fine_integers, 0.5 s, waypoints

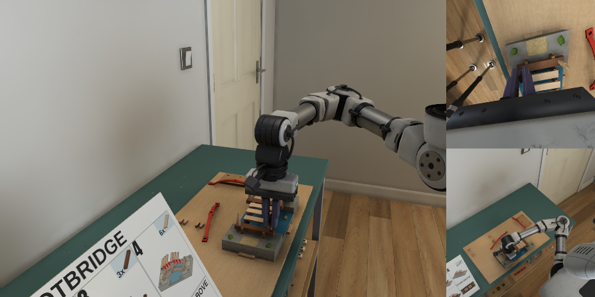R 592 86 85, 0 0 -100, 100 0 0, 9. Base. Camera 416 765 529, 37 -86 -35, -92 -39 -3
59218,8624,8481,-22250,-22148,20,861,0,0,0

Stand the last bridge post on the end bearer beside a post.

59225,8580,8053,-22258,-22162,-2,661,-3,-3,0
